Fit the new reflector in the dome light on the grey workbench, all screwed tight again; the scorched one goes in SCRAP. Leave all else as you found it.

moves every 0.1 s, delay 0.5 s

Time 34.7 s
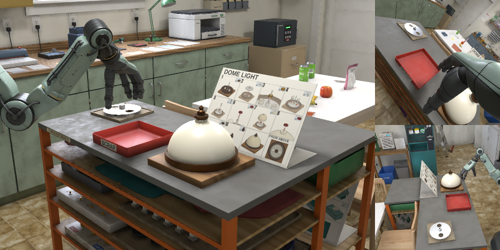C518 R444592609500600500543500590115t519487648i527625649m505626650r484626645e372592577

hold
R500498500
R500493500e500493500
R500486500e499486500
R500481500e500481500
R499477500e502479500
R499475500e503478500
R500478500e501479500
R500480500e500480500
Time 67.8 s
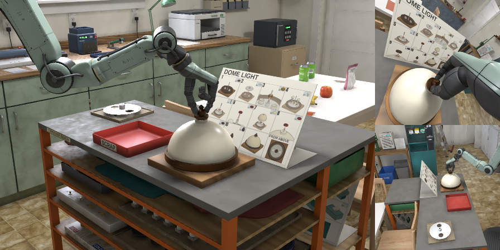C518 R511598599500600499590500544009t520536648i521576649m508554576r487552567e404566586

R501500501500460501500
R500499501500460501500
R500499501500461501500
R500500501500463501500
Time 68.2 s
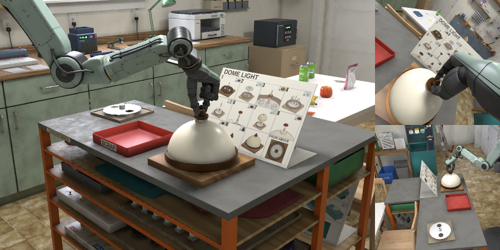C518 R511598599501600499551500586010t520536648i521575649m508554576r487552567e416559581

R500499501500465501500
R500499501500473501500t500505499i501496499
R500499501500486501500t500499500i500499500
Ri500501500
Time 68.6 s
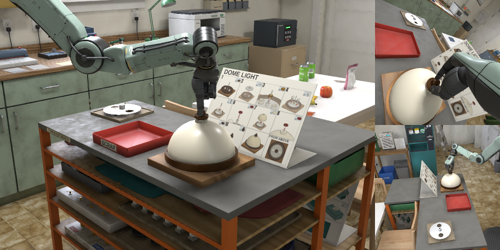C518 R511598599501600499493501600010t520536648i521576649m508554576r487552567e433546579

R499500501
Rt499500500i500501500
Rt500499500i500502500
Rt499495500i499505500m500500501r500500501
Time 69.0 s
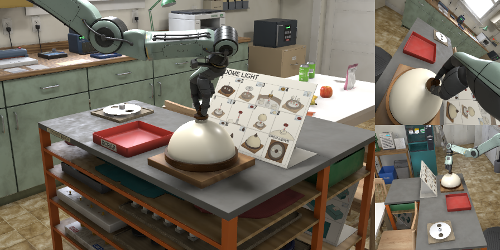C518 R511597599500600500455500589011t521535648i521576649m508554576r487552567e444534581

Rt499493500i499506501m500499506r500498505
Rm500499507r500498506
Rt499497500i499503500m500500507r500499506
R500500500500507500500i500502500m500501505r500499507
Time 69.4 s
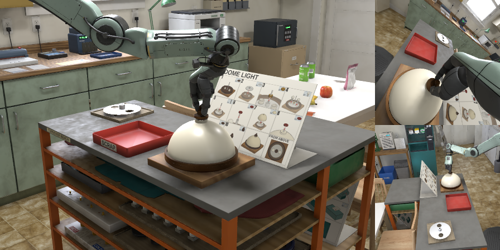C518 R511597599500600500455500589013t521534648i521577649m508554576r487552567e444534581

R501500500500521500500m500501504r500499506
R500500500500531500500i500501500r500498505
R499500499500535499500t500499500i499502500m500500503
R499500500500538499500
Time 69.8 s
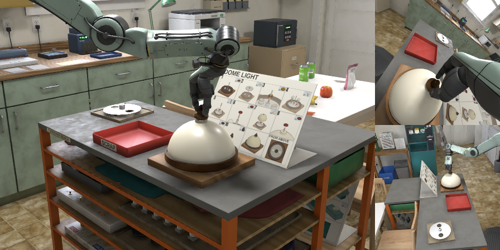C518 R511597600500600500455500589022t520527648i520583650m508553582r487550573e444534581

R500500500501540500500i500501500
R500501500501540500500m500499502
R500501500500540499500
R500500501500539499500
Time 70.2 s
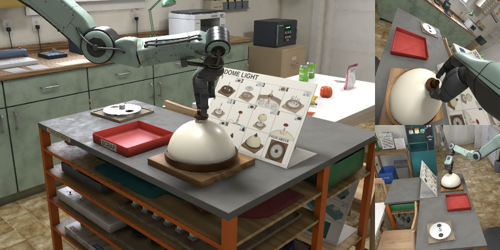C518 R511597599500600499503501600024t519527648i520586650m508554587r487548579e433546579

R499500500500537499500
R500501500500536499500
R500501500499535500500
R500500500499534500500
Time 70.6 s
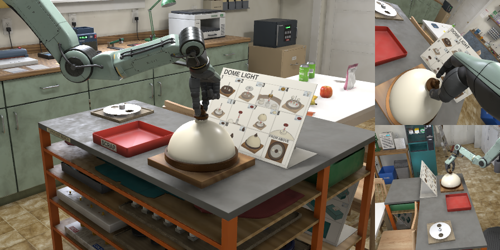C518 R511597599500600500561500579025t519526648i520587650m508553589r487548579e416559581

R500500500499533499500
R500501500499533499500
R500501501499533500500
R500500501499533500500
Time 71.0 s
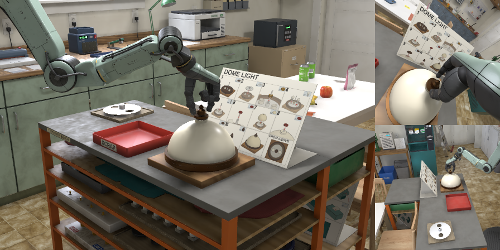C518 R511597599499600500591500542025t519526648i520587650m508553589r487548579e404566586

R500500500499533500500
R501500500499533500500t500501500
R500500500499535500500t500502500i500498500
R500501500499536501500t501506499i501494499m500500498r500500498
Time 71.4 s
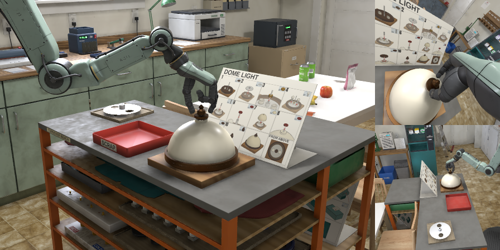C518 R511597599500600501600500491025t519526648i520587650m508553589r487548579e399568590

R500500501499537501500t500502500i500498500m500500501r500500501
R500500501499539501500t500504500i500496500r500500501
R500500501499538501500t500505501i500495501
R500499500499524501500t500509500i501491500
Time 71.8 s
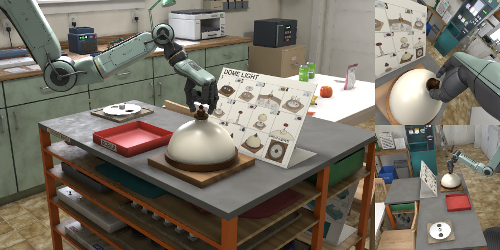C518 R511597599501600501577500437023t519527648i520586650m508553589r487548579e403566596

Rt500504500i500495500
Rt500504499i500495499m500500499r500500499
R499499500500497501500t501507498i501493498m500499496r500500496
R500500500500482500500t501512497i502489497
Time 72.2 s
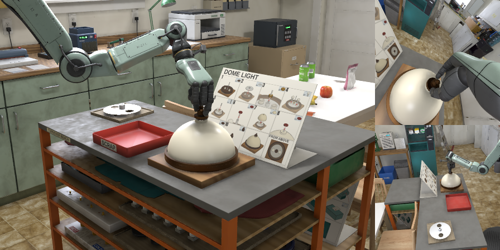C518 R511597599501600500532500405015t520533649i520580650m508552590r487548580e415559602

R501500500500467500500m500500496r500500496
R500499500500461500500t501512497i502489497m500500496r500500496
R500500500500461500500t500512497m500500496
R500500500500463499500m500500496r500500497
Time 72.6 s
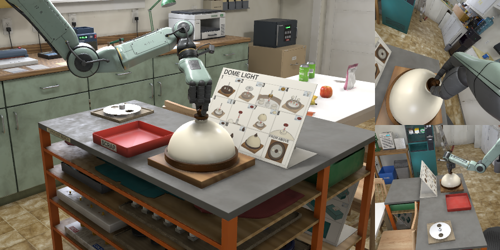C518 R511597599500600500535500406009t520536648i521576650m508552588r487548578e416558603

R501500500501464499500m500500496r500501497
R501500500501466500500
R501500500501467500500m500500496r500501497
R501500500501466499500
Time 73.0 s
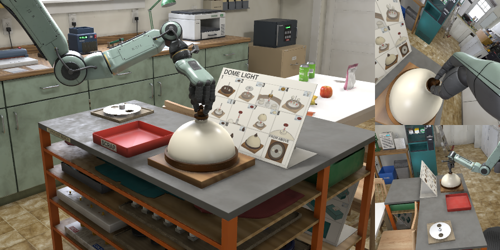C518 R511597599499600499577500436008t520537648i521576650m509552583r487548574e405565597

R501500500501466499500t501512497m500501497r500501498
R501500500501467500500
R501500500501466500500
R501500500501466500500m500501499r500502499
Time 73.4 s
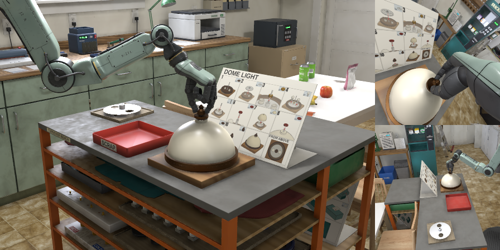C518 R511597599499600499600500491009t520536648i521575650m509552578r487549570e400567591

R501500501501465500500
R501500501500463501500
R501500501500462501500
R501500501501461501500
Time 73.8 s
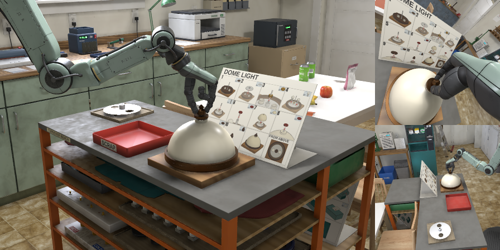C518 R511597599500600499593500536009t520536648i521575650m509553576r487550569e403566586

R500499501501459501500
R500500501500459501500
R500500501500460501500
R500499501500462501500
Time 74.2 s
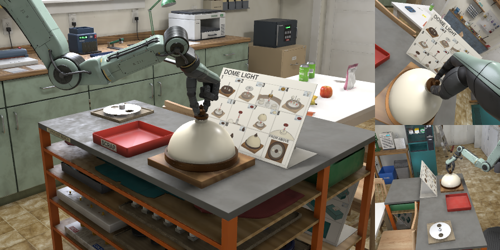C518 R511597599501600499554500584010t521536649i521575650m509554576r487552568e414561582

R500499501500465501500
R500499501500467502500t499510497i501491497
R500499501500477502500t499504499i500496499
R500499501500490501500t500499500i500501500
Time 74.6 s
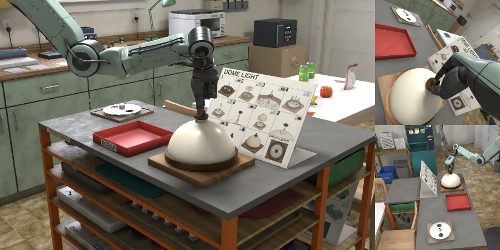C518 R511597599501600500495501600009t521536648i521575650m509554576r487552568e430549579

R500499501499497500500
Ri500501500
Rt500499500i500501500
Rt500498500i500502500
